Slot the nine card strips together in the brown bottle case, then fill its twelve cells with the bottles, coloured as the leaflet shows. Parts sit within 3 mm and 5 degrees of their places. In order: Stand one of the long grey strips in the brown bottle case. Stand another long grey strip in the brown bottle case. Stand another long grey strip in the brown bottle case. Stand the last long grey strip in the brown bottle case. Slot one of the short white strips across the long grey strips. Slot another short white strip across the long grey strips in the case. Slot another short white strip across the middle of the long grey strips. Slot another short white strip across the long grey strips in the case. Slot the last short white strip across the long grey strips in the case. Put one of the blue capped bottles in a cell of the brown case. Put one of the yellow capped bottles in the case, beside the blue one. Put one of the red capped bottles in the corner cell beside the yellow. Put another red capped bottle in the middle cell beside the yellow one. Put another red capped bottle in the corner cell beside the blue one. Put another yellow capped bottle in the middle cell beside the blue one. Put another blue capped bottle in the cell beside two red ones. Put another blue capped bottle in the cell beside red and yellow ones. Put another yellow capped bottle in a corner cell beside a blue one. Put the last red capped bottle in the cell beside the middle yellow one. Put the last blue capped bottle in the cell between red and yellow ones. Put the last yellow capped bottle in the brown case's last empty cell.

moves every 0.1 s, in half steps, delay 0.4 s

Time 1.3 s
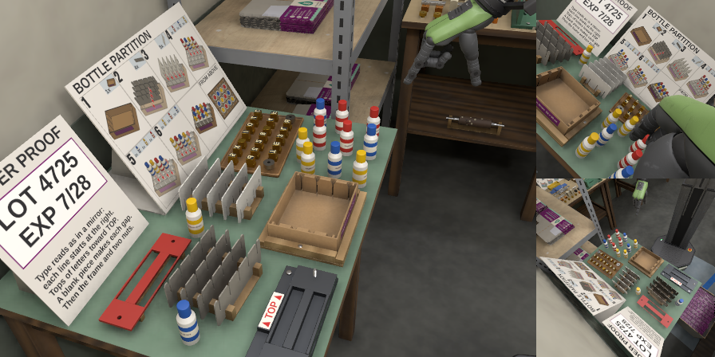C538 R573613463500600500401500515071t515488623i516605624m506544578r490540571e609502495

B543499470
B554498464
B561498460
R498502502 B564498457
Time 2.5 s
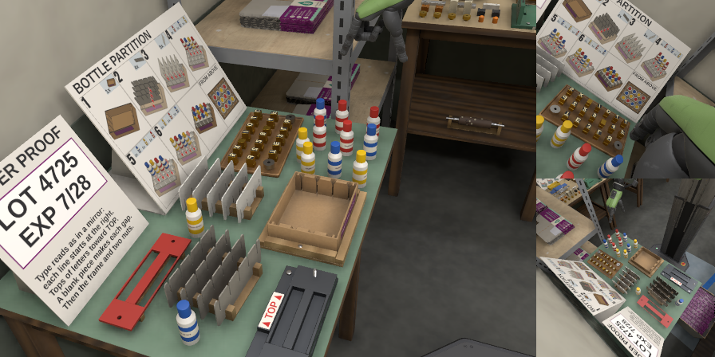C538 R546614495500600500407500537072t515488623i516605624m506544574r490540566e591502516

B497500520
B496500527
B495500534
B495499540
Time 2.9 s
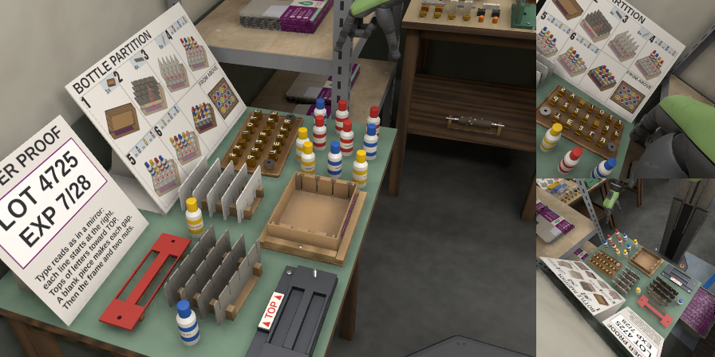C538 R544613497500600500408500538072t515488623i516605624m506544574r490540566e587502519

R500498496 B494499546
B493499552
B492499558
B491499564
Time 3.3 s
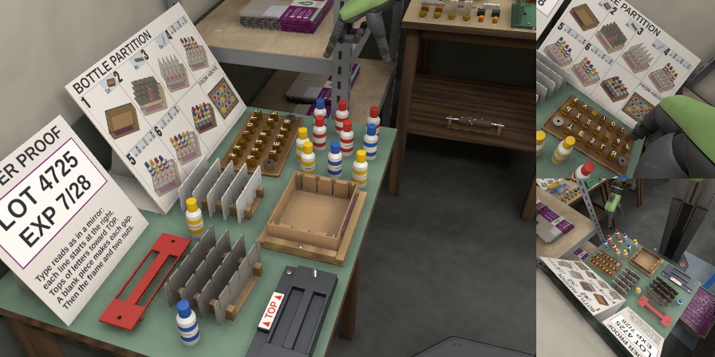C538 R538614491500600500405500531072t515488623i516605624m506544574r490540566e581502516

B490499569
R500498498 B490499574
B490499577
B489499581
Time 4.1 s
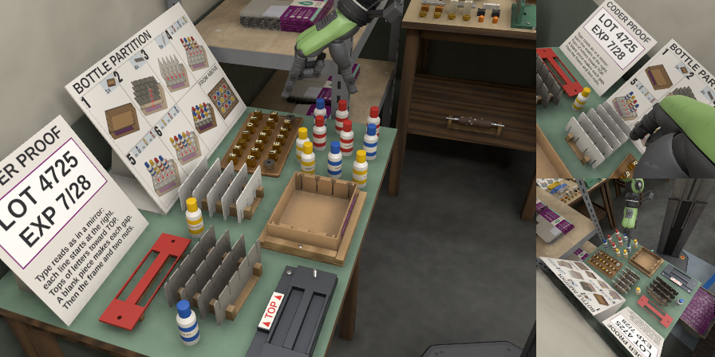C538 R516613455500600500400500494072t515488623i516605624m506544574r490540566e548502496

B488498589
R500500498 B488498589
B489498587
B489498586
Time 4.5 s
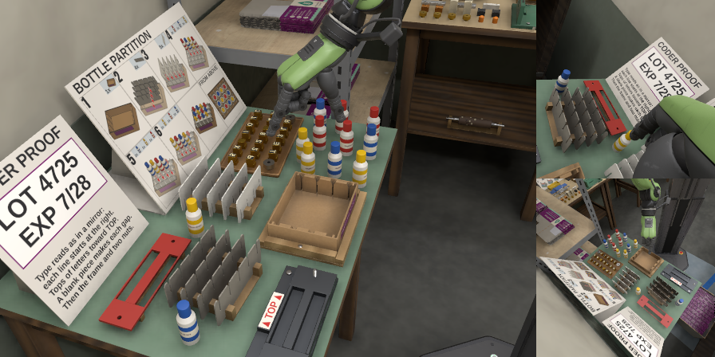C538 R510613428500600500405500470072t515488623i516605624m506544574r490540566e531502475

B489498585
B489498581
B489498578
B490498575
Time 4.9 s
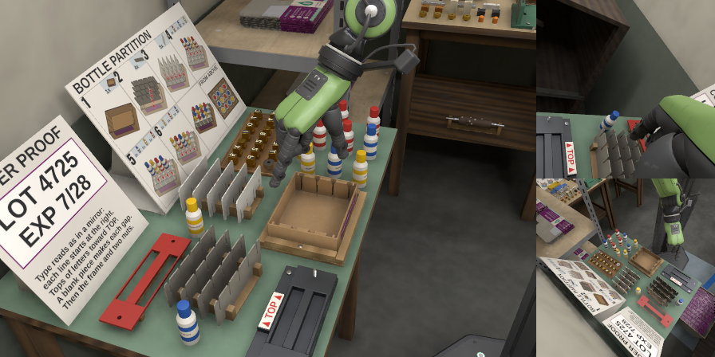C538 R510613399500600500415500447072t515488623i516605624m506544574r490540566e518501450

B491498570
R500500502 B492499566
B492499561
B493499556
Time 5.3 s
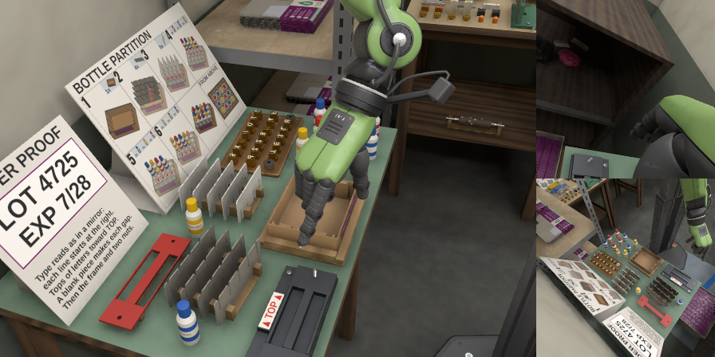C538 R517613374500600500430500428072t515488623i516605624m506544574r490540566e513501424

B494499550
B495499544
B495499538
B496499531
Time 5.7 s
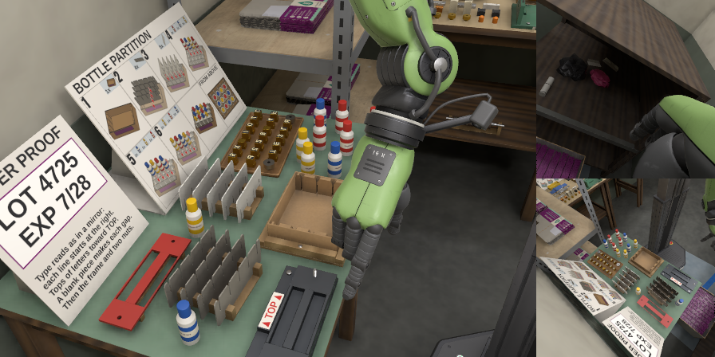C538 R527613356500600500445500417072t515488623i516605624m506544574r490540566e513502404

B497499523
R500500502 B498499516
R498500502 B499499509
hold
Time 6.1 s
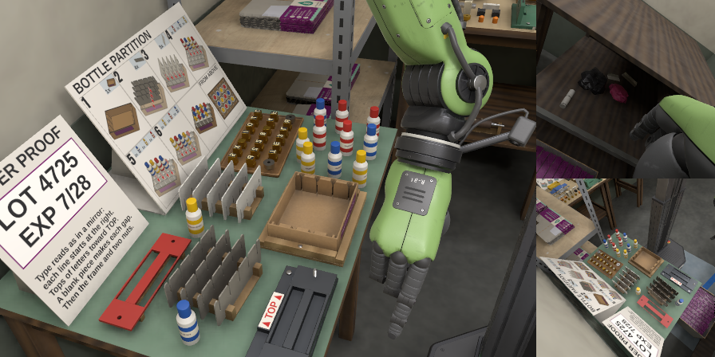C538 R535613345500600500455500411072t515488623i516605624m506544574r490540566e516502391

hold
hold
hold
R489506511500502500500t500505501i499496501 B500500500
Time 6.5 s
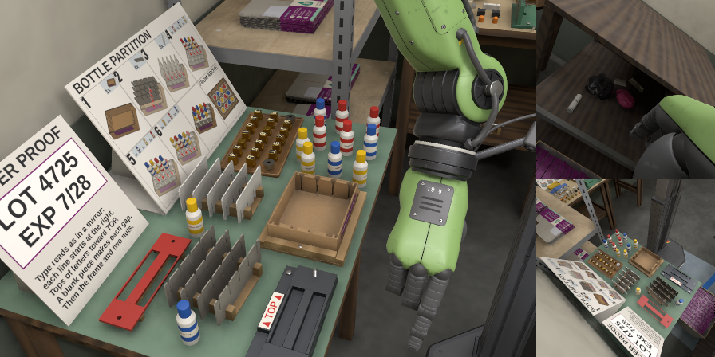C538 R537613342500600500458500409072t515488623i516605624m506544574r490540566e517502386

R474514524498504502500t500512501i499489501
R455524539496510504500i500489501
R442530550494518506500t500513500i500487500
R438534556492526505500t500513500i500487500
R440534556492532503500t500514500i500487500
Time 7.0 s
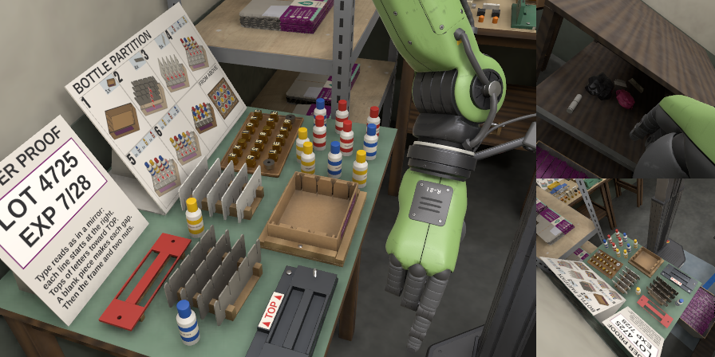C538 R537614343500600500458500409070t515489623i515605624m506544574r490540566e516503388

R442532552490536503500t500514500i500487500
R446530548490538503500t500512500i500488500
R451526545490538503500t500510500i500488500
R457524541490538503500t500508500i500488500
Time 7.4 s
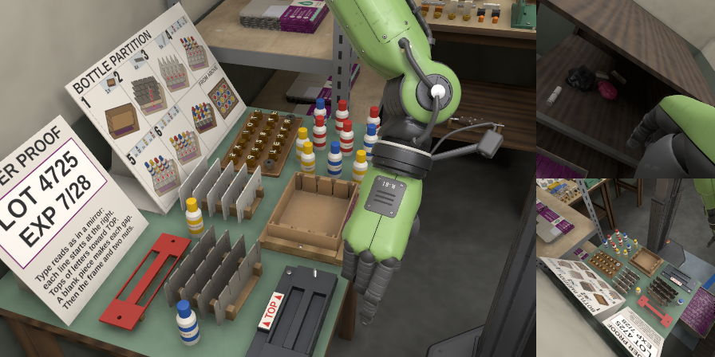C538 R526620352497600496448495415046t515505624i515588625m506544574r490540566e509518414

R461522535492540503500t500508500i500488500e548594580
R465520534494540504500t500509500i500495500e548588558
R466520530496540506500t500509500i500495500e549584544
R466518526498540504500t500503499i501495499r500500499e550586534
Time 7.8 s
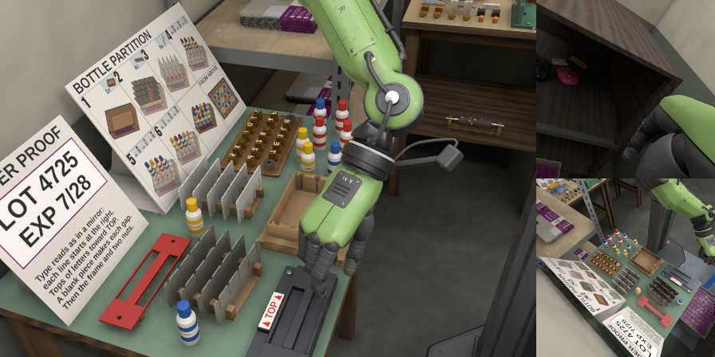C538 R514626362493599490428488432023t515520624i515573625m506544574r490540566e513536439

R468518526498540504500t501510497i502485496m500500498r500500498
R468516524500540502500t500501500i500498500m500500501r500501500
R468514524502540502500t501509498i501494498m500500499r500501499
R468514524502538502500t499497502i499507502m500500501r500500501
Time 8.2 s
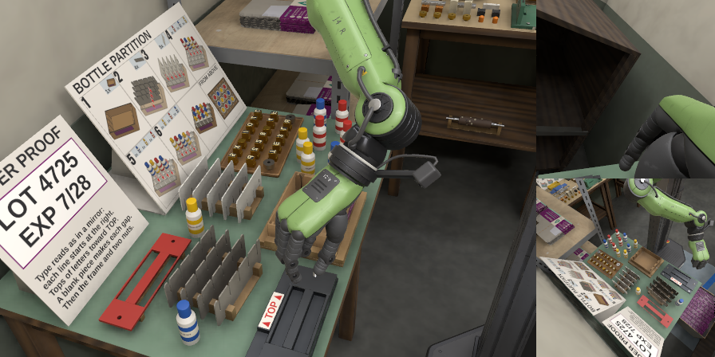C538 R506630369487598488412483455009t515530624i515563625m506544574r490540566e523554452

R466514524504540500500t500502500i500499500
R466516524504540500500t499496502i499506502
R468516524504540500500
R468514526506538500500
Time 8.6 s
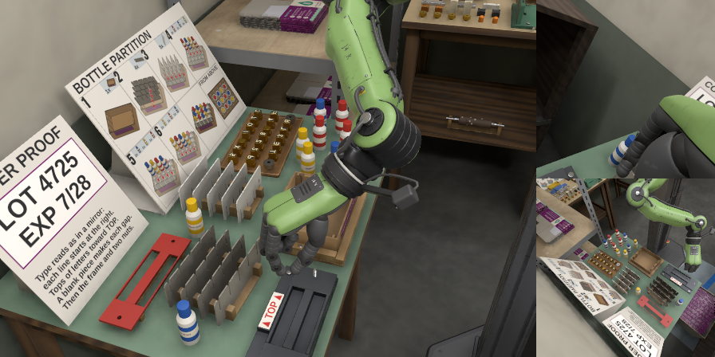C538 R500634374483598491403482482000t516535623i516556624m506544574r490540566e532571455

R468514526506538498500t500499500
R466516528506540498500
R464516527504540498500
R466516526504536500500
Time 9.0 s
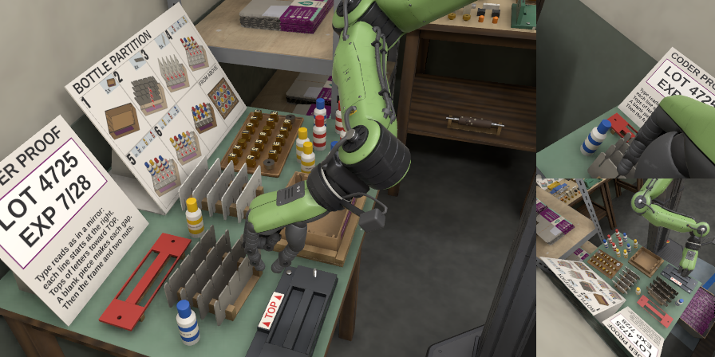C538 R493638379482598499402482509002t515534624i516559625m506544574r490540566e537581451

R470512524504530500500
R478510520502524500500
R487504511
hold
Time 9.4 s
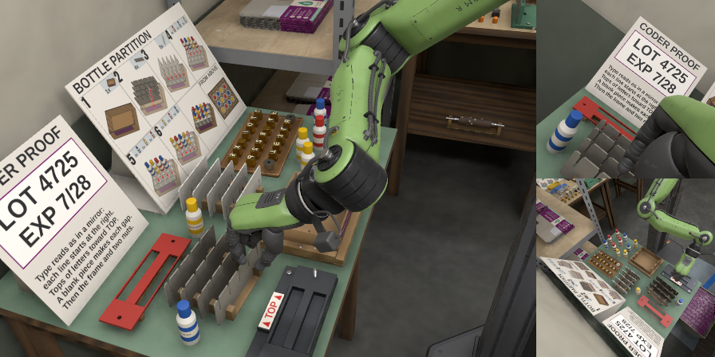C538 R486642385484598507408482535004t515533625i516560625m506544574r490540566e539588444

hold
R500498502500500500500
hold
hold
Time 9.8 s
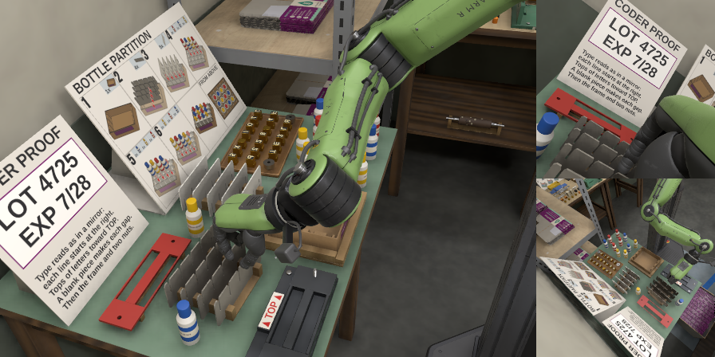C538 R482644389486598511415482550004t515533625i516560625m506544574r490540566e538591439

hold
R500498500500500500500
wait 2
R500500500
hold
R500510506
R499528518500502498500
R498542524500504496500
R498550522498504496500
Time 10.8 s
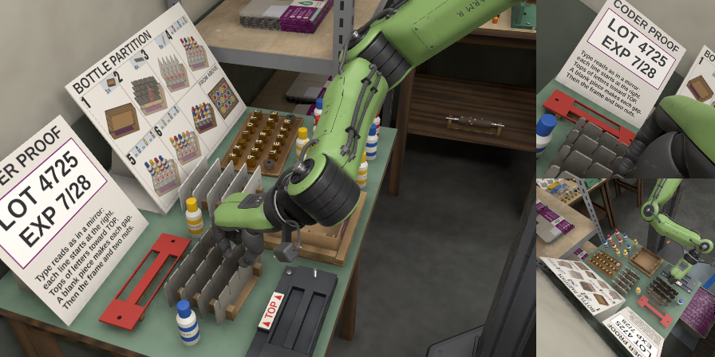C538 R481644389485598512415482550004t515533625i516560625m506544574r490540566e538590439

R499546514496502496500
R500534506496502498500
R500520502496500498500
R500510500
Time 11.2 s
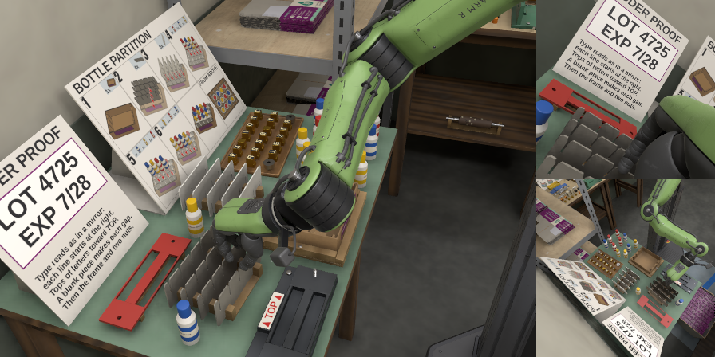C538 R481650392487598512416483551004t515533625i516560625m506544574r490540566e539591440

hold
hold
Rt500506500i500495500
hold
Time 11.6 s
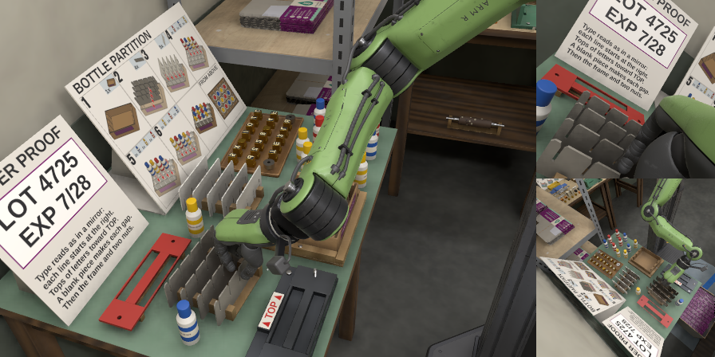C538 R481656394489599510416486552004t515533625i516560625m506544574r490540566e541593440

Ri501495500
Rt500505500i501494500
hold
Rt500505498i500495498r500500499
Rt501509496i501491496m500500497r500500497
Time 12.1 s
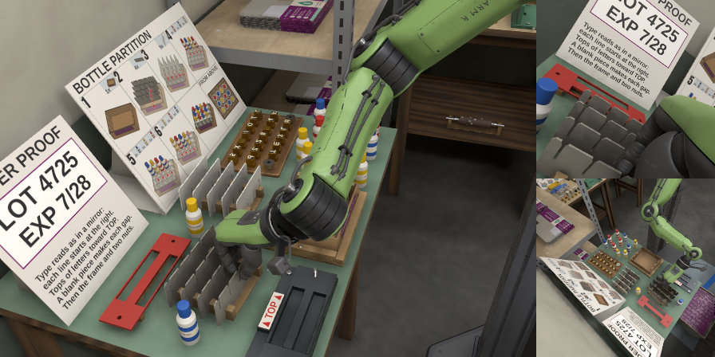C538 R481656393490599509416486552000t515537625i516557626m506544574r490540566e541593440

Rt502512495i502490495
Rt502514495i502493496m500500497r500500497
R500496500i501493496m500500497r500500497
R500484500t501511496m500500497e500484500
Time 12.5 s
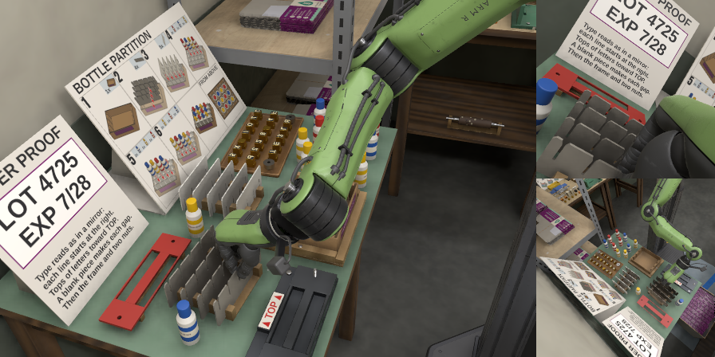C538 R481656393489599509416486552000t515539625i516553626m506544574r490540566e541593440

R500466500t501509497i501489496m500500497r500500497e500466500
R500452500e500452500
R502444500m500500497r500501497e498450502
R500438500e496448504
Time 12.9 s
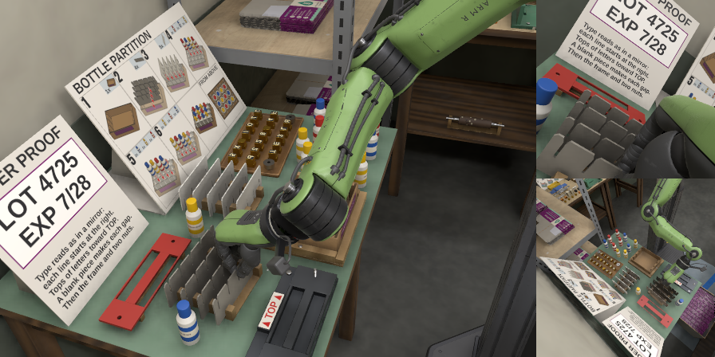C538 R481656393489599510416486552000t515541624i517553625m506544570r490540562e541593440

R500442502e496448504
R500450502m500500497r500501498e500452502
R500452502e500454500
R500454500e500454500
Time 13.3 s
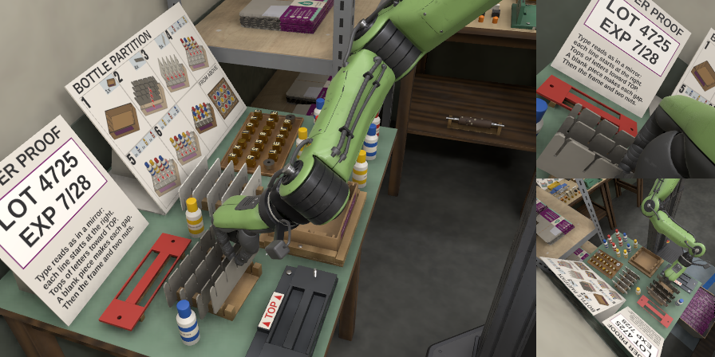C538 R481647393489599510416486552000t515541624i516553625m506544567r490540559e541585440

R500464500m500501499r500502499e502458498
R500482500
hold
hold
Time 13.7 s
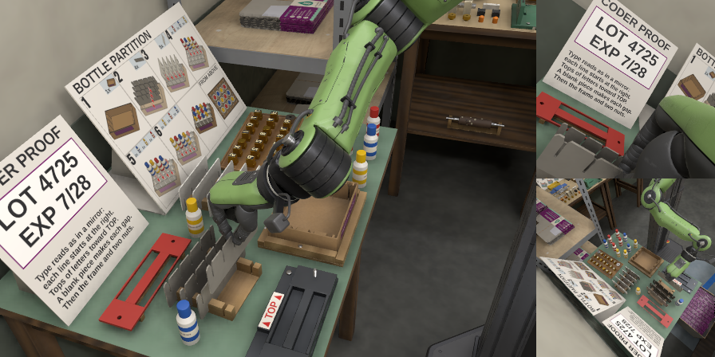C538 R481637394489599510416485552000t515541624i516553625m506544564r490542557e541574440

hold
hold
R513500519502500502500
R525502542502498504500
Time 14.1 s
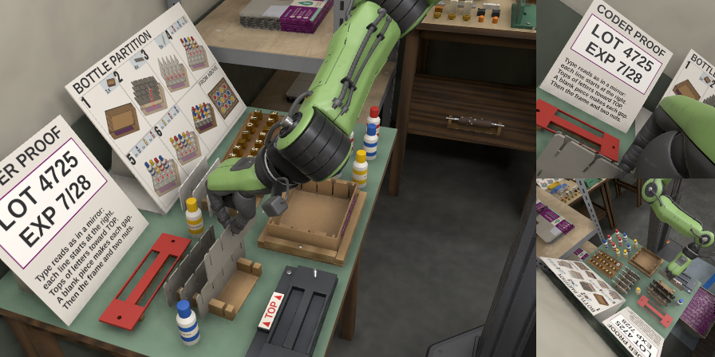C538 R481632394490599509416486552000t515541624i516553625m506545563r490544556e541569440

R535506567502494506500
R542508581502490506500
R548510590504490504500
R547510592504490500500
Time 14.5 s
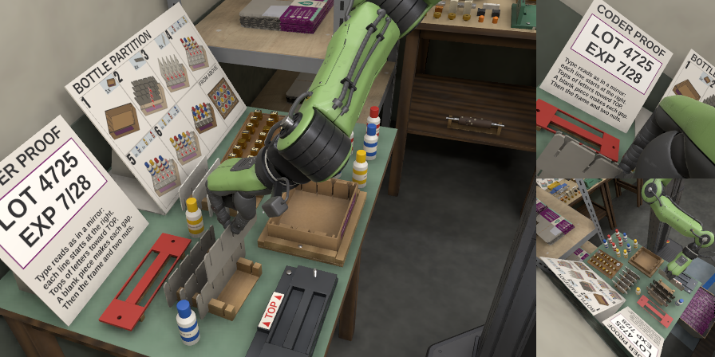C538 R481632395489599510416486552000t515541624i516553625m506545563r490544555e542568441

R547510594502492498500
R547508594500494496500
R544508587500498496500
R538508577500502494500
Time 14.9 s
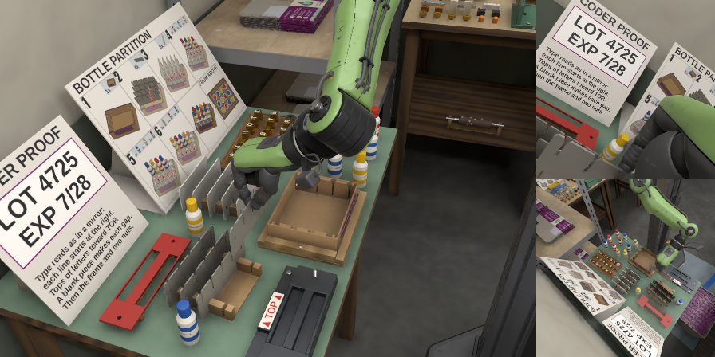C538 R489633410484598511414481547000t515541624i516553625m506545563r490544555e542558456

R530508562
R523506546500502496500
R514504525
R505502508500500498500
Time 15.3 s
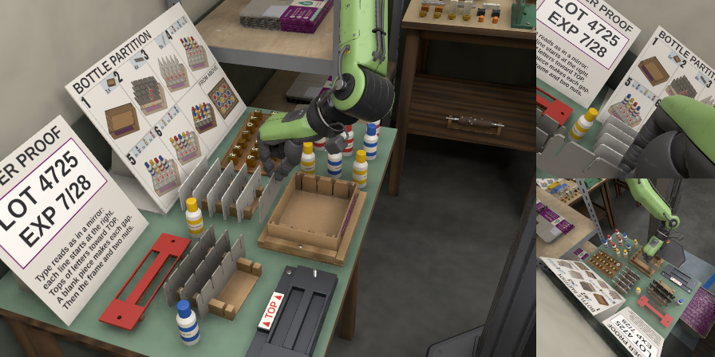C538 R498635429485598511411482543000t515541624i516553625m506545563r490544555e540542467

hold
hold
hold
hold
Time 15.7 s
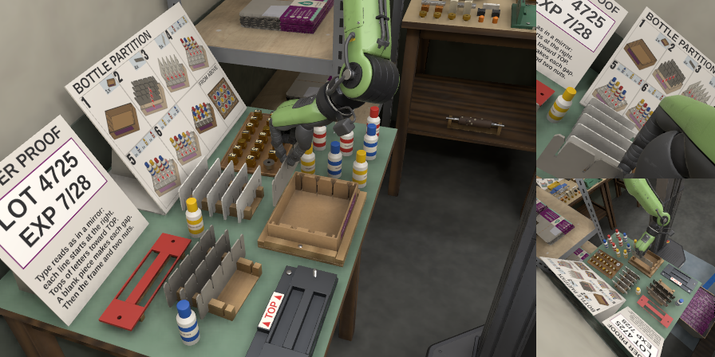C538 R503636439488599511412485544000t515541624i516553625m506545563r490544555e539536469

R502500498
hold
R502498498
hold
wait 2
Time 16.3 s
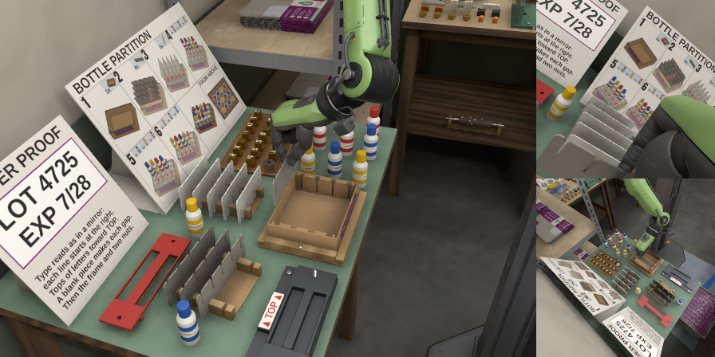C538 R503636439488599511412485544000t515541624i516553625m506545563r490544555e539536469

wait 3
R502500498
hold
hold
R500500500
hold
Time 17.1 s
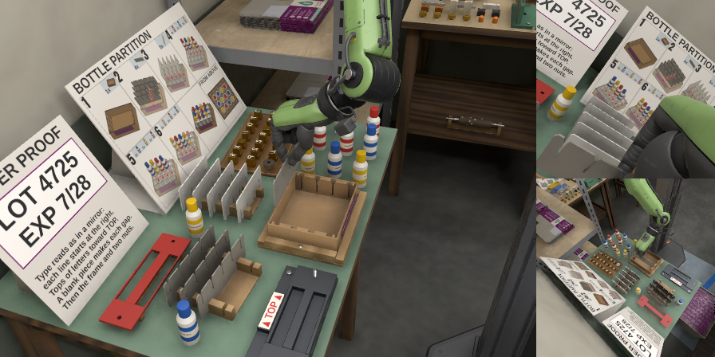C538 R503636439488599511412485544000t515541624i516553625m506545563r490544555e539536469

R500510500e500510500
R500526500e500526500
R500542500e502544500
R502548500e504550500
R502546500e500546500
R502532500e496532500
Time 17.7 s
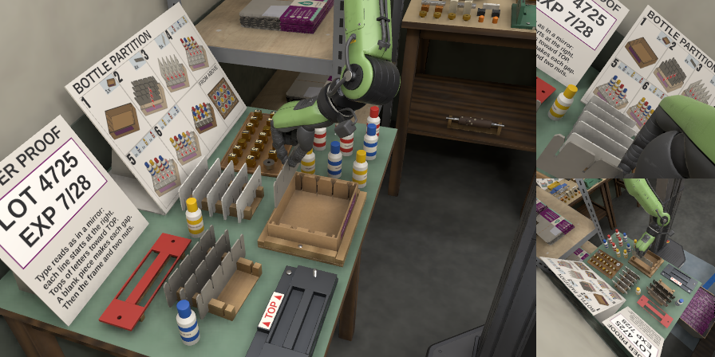C538 R503637439488599511411485544000t515541624i516553625m506545563r490544555e540537470

R500514500e496514500
hold
hold
hold
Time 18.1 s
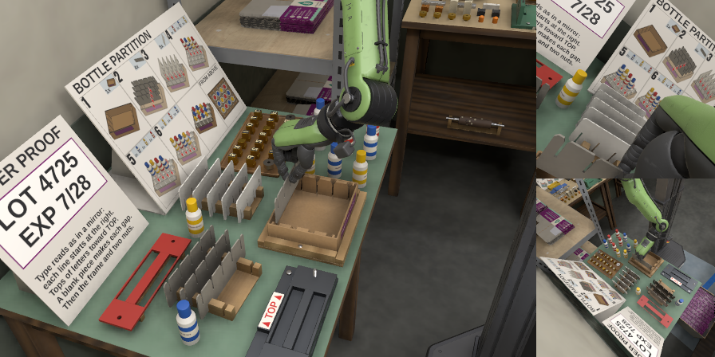C538 R503647439489599511412485544000t515541624i516553625m506545563r490544555e540546470

hold
R500506500e500506500
R500520500e500520500
R502534500e500534500
R502540500e500540500
